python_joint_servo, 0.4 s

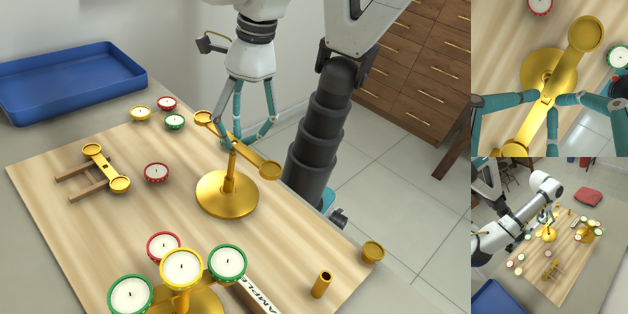R joints 87 30 -84 105 -95 94 85, 451 -21 162, 2 0 -100, -98 18 -2, 18, tips 0 -20 199, 9 10 197, -9 10 197. Torso joints 351. Base. Camera 876 246 572, -63 -39 -67, -61 79 11
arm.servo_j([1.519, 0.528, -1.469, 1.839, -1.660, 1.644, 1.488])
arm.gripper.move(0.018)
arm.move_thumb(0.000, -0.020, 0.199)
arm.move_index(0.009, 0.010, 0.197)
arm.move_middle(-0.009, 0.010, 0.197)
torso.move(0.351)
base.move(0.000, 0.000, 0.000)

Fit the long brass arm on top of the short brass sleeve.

arm.servo_j([1.513, 0.516, -1.487, 1.847, -1.695, 1.641, 1.526])
arm.gripper.move(0.003)
arm.move_thumb(0.000, -0.009, 0.196)
arm.move_index(0.005, 0.003, 0.194)
arm.move_middle(-0.006, 0.002, 0.195)
